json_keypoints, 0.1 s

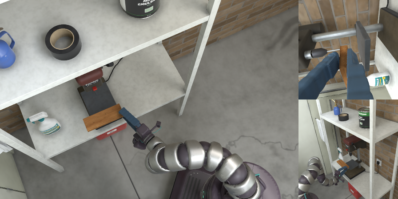R 653 -229 702, 89 -46 -6, -6 2 -100, 18. Camera 367 215 2319, 10 -32 -94, -95 -32 1
{"arm": {"points": [546.6, -174.0, 709.1, 654.2, -229.1, 720.7, 652.0, -228.2, 682.8]}}

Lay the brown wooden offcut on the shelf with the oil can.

{"arm": {"points": [534.8, -144.2, 745.0, 636.6, -208.4, 749.6, 635.9, -207.9, 729.6]}}
